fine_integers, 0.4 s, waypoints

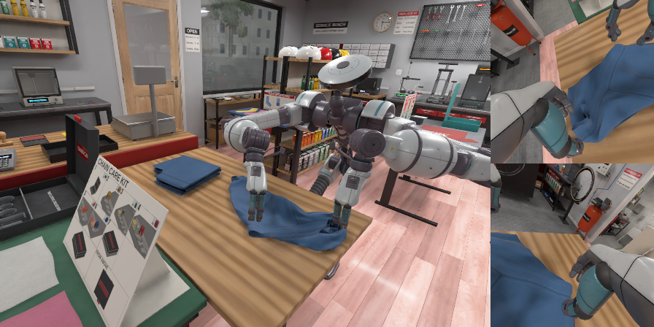R 856 88 79, 0 1 -100, 78 63 0, 52, tips 21 22 153, 30 95 155, 6 94 154. L 662 309 99, -41 -11 -91, -87 -25 42, 62, tips 21 -17 153, 30 -99 154, 6 -99 155. Base. Camera 1432 557 572, -67 -63 -39, -69 72 5
85598,8814,7854,-13468,-28309,-93,5235,2133,2179,15305,2979,9462,15492,578,9446,15439,66211,30944,9882,22086,-16719,-3722,6194,2103,-1669,15277,2952,-9880,15434,572,-9927,15458,0,0,0

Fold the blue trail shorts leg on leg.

85788,9096,3689,-13374,-28469,-120,5240,2122,2178,15300,2976,9455,15494,581,9450,15435,64629,30294,6434,22155,-16558,-3714,6185,2114,-1641,15276,2948,-9903,15435,576,-9933,15453,-2,-17,0
